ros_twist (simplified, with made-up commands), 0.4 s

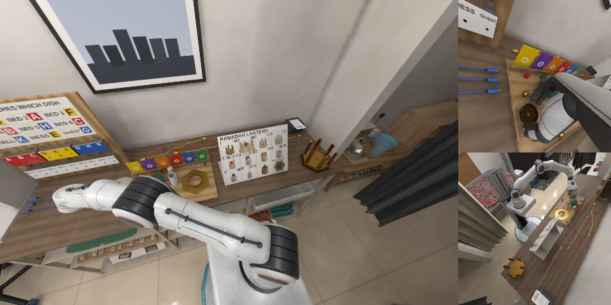R 516 548 817, -1 -1 -100, 76 -65 0, 62, tips 22 25 176, 34 108 178, 9 108 178, -14 57 94, -30 56 85. Base. Head -15 48. Camera 18 139 1596, 65 -17 -74, -26 -97 0

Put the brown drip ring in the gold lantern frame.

twist: {linear: {x: -0.001, y: 0.001, z: -0.022}, angular: {x: 0.00, y: 0.00, z: 0.00}}
gripper: {position: 0.053}
thumb: {thumb_x: 0.000, thumb_y: 0.002, thumb_z: 0.000}
index: {index_x: 0.000, index_y: -0.018, index_z: 0.000}
middle: {middle_x: 0.000, middle_y: -0.020, middle_z: 0.000}
ring: {ring_x: 0.000, ring_y: 0.000, ring_z: 0.000}
little: {little_x: 0.000, little_y: 0.000, little_z: 0.000}
cmd_vel: {linear: {x: 0.000, y: 0.000}, angular: {z: 0.000}}
head: {pan: 0.00, tilt: 0.00}
